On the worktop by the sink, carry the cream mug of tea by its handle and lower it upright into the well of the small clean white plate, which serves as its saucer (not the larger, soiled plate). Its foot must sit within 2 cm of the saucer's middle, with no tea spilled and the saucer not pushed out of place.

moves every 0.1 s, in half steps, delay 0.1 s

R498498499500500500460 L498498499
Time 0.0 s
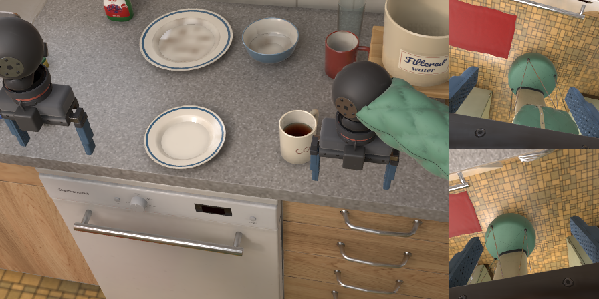C550 R533714409500600500598500478110e620680320 L409690417500600500598500479110e288658389

R498498506500502500460
R496500517500504500460
R494502537500506500463
R492504562500510500500
R489506584500514500500e470480569
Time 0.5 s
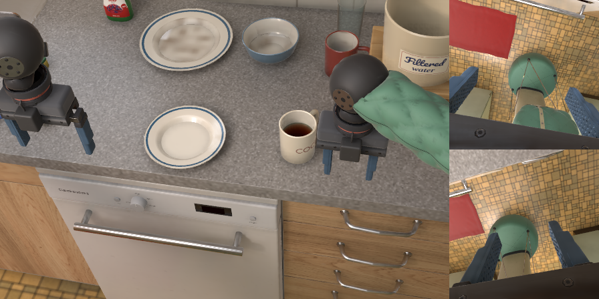C550 R532715417500600500597500474060e617678327 L409689417500600500598500479110e288658389

R487510598501516498500e463476576
R488508603501518498500 L498498496
R488508603503518499500
R488510603503518499500e456492584
R489512601503518499500e452492581
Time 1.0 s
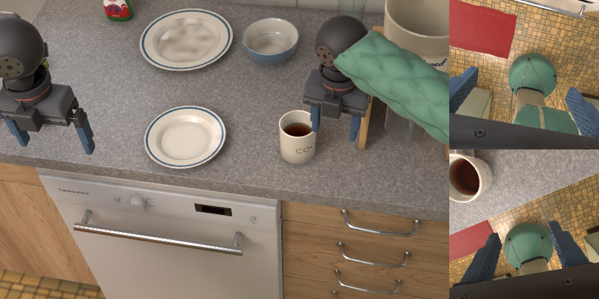C550 R529718445500600499591500459060e607674346 L409690417500600500598500479110e288658389

R489516599502518501500e452498581
R489518591502516501500e453502577
R491522585501514498500e454504572
R493526575503514499500
R495528562503512499500
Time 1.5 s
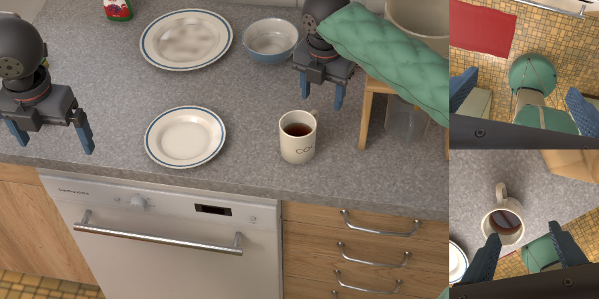C550 R526724469500600499584500446060e596673363 L409690417500600500598500479110e288657389

R497532551503512499500
R496532538503510499500
R498538525500508500500e480516533
R500536514500506500500
R501530506
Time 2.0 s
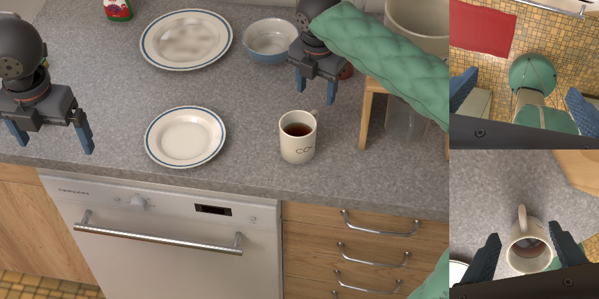C550 R525734479500600499579499439060e591677371 L409690417500600500598500479110e288657389

R501518498502502501500
hold
hold
hold
hold
hold
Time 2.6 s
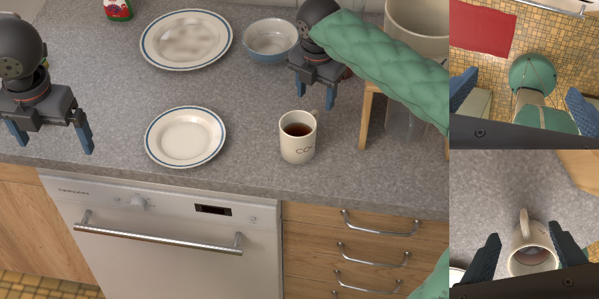C550 R525737479500600500579500438060e592678371 L409690417500600500598500479110e288657389

R501496498
R502494497
hold
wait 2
R499504497
R499514497
